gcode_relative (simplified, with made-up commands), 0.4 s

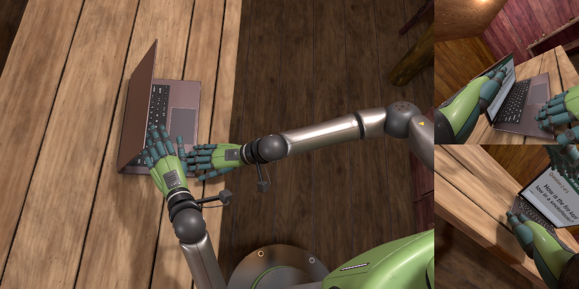R 495 141 815, 9 15 -98, 46 87 17, 32, tips 56 104 74, 28 144 95, 4 157 98, -17 146 96, -40 123 85. L 533 265 960, 53 -11 -84, -84 -1 -53, 30, tips 56 -104 74, 27 -143 97, 4 -154 102, -17 -142 101, -36 -117 91. Camera 197 355 1917, 32 -21 -92, -44 -89 5

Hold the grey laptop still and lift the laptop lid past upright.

T1 G91 G1 X0.0 Y0.0 Z0.0 A0.0 B0.0 C0.0 S16.6
T1 M100 (index) -0.9 -0.5 0.7
T1 M100 (middle) 0.9 -3.7 1.9
T1 M100 (ring) 0.3 -1.0 1.0
T2 G91 G1 X1.9 Y3.6 Z1.6 A0.5 B0.0 C0.0 S29.9
T2 M100 (ring) 0.3 1.5 3.3
T2 M100 (little) -2.4 -2.7 -4.8
